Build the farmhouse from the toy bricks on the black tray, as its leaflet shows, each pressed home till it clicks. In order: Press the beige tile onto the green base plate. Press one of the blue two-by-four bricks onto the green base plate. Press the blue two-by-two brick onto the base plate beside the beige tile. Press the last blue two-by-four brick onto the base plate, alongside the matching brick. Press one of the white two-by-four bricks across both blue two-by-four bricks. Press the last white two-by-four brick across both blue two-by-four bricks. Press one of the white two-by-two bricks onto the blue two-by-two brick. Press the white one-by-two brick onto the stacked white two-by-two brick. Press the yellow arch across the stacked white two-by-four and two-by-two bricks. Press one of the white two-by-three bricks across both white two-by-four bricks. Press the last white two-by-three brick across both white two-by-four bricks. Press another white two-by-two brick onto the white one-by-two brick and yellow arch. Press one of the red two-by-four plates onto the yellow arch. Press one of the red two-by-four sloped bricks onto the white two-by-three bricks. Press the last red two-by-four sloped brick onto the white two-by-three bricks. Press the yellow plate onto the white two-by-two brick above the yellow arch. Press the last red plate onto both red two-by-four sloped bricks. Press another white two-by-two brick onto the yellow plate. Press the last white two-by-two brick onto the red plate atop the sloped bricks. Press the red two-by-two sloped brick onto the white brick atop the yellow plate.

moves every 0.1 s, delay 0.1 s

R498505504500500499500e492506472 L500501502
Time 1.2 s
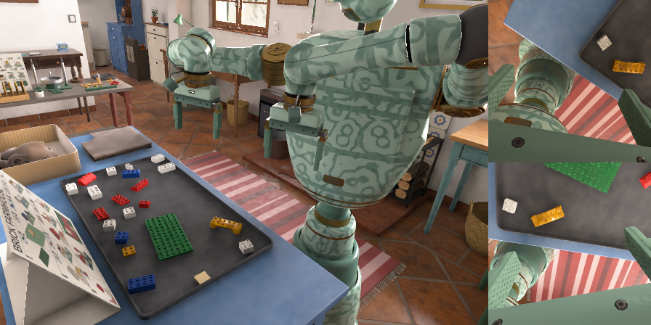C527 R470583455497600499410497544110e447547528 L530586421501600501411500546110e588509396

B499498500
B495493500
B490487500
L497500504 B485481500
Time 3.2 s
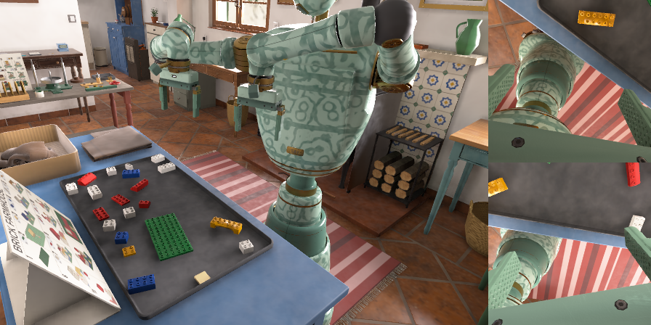C527 R452583496499600499410499544110e426549561 L511586462501600501411500546110e574510433

hold
hold
R500502501
hold
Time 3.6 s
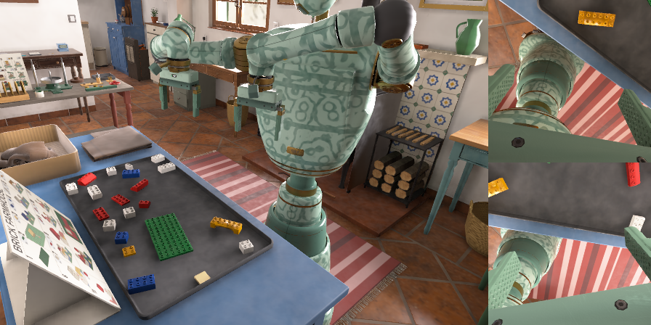C527 R452583496499600500410499544110e427549561 L511586461501600501411500546110e574510433

hold
L501502499
R500505500e500501499 L501505500e501503499
R500510501e499505499 L500510501e500508498
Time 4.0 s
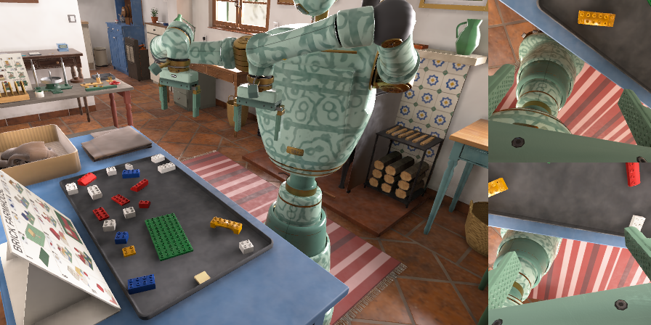C527 R452583496499600500410499544110e427549561 L511586461501600501411500546110e574510433

R500515500e499510499 L500514500e500513497
R500519500e498514499 L500518499e500516496
R500523500e498518499 L500522500e499521495
R500526500e498521499 L500526500e498524494
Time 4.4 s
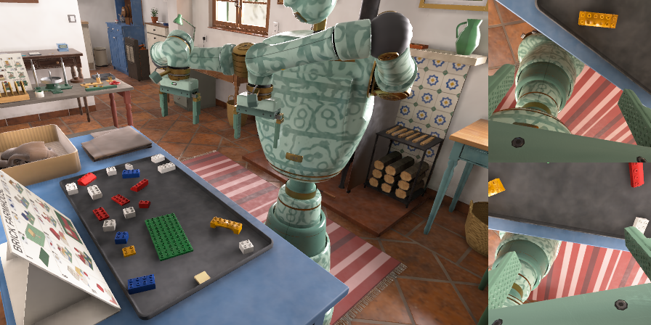C527 R452590496499600500410499544110e426553561 L511593461501600501411500546110e574516431

R500529500e498522499 L500529500e497525494
R500530500e498522499 L500529500e497524494
R500528501e498521499 L500527500501500500500e497523494
R500524501e498521498 L501524500e498522494
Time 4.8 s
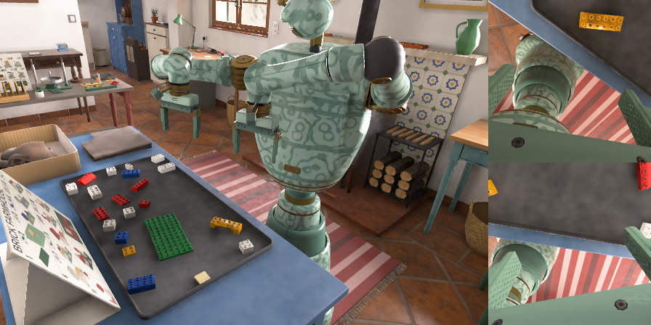C527 R452602496499600500410499544110e425563561 L510604461501600501411500546110e572528428

R500525500e498521498 L501525500e497522494
R500525500501500500500e498521498 L500525500e497523494
R500523500e498519498 L500522501e497521495
R500521500e498518499 L501520501e497518496
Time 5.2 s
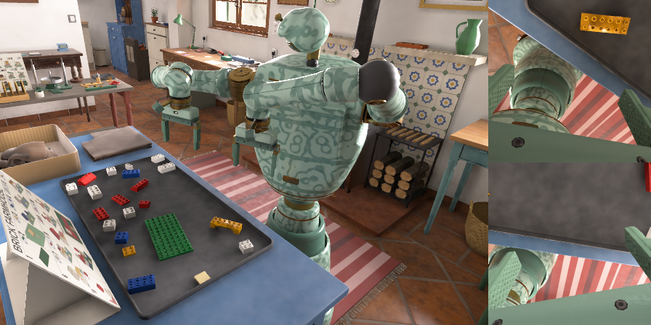C527 R452612496499600500410499544110e425573561 L510615461501600502411500546110e571538425

R500522501e498519500 L501522500e497519495
R500524501e498520500 L500524500e496521494
R500523500e498520499 L500523500e496521494
R500522500e498519499 L500522500e496520494
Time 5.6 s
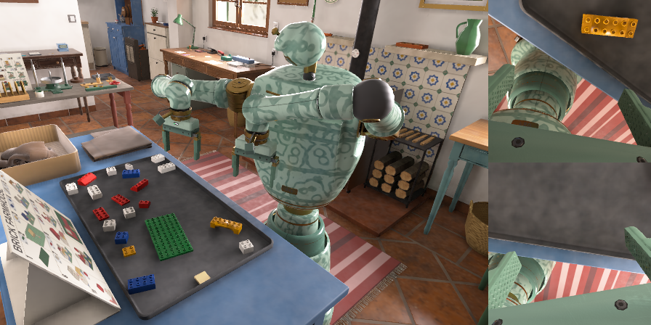C527 R451621496498600500410498544110e424581561 L510624461501600502411500546110e569548422

R501521501e499518500 L501520500e496519494
R500519501e499516499 L501518501e497516495
R500520499501500499500e498516498 L501517500e497515496
R499520498e497516496 L500517500e497514496
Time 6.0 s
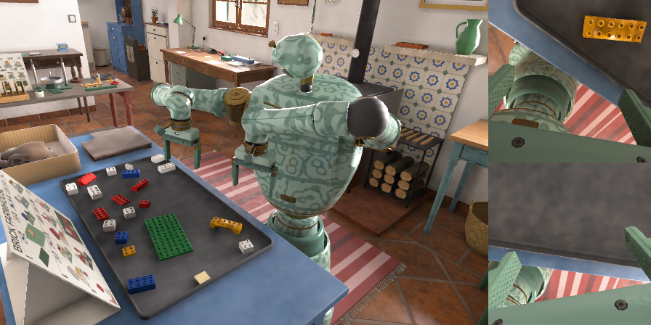C527 R451629496499600501410499544110e423589560 L511632461501600502411500546110e567557419

R498523497502500499500e497518494 L500519500e497516496
R498524498502500499500e496518494 L501519501e496516495
R498525497502500499500e496519493 L501518501e496517495
R498526497502500499500e496520492 L500519500e495518494
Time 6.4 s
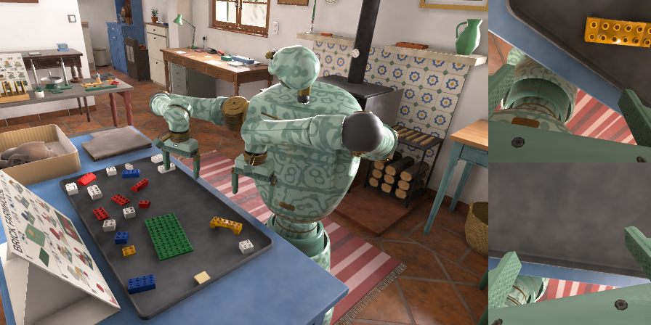C527 R451639494500600503410499544110e422596558 L511639461501600502411500546110e566564417

R498526497503500498500e496521492 L500520500e495518494
R498524497e496519493 L501518500e495516495
R498524497502500499500e496518493 L501518501e495515495
R499524498502500499500e496518493 L501518501e495515496
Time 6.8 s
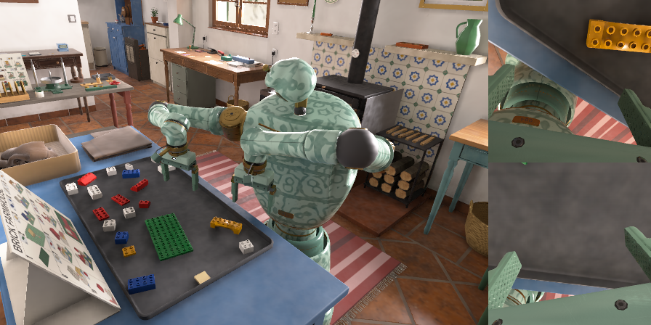C527 R450649493502600507410499544110e420605555 L511647461501600502411500546110e564573414

R499522498502500499500e496519493 L500516501e495515495
R499517498502500499500e496517494 L501512501499500500500e497514496
R499511499e497510496 L501507501e498507498
hold
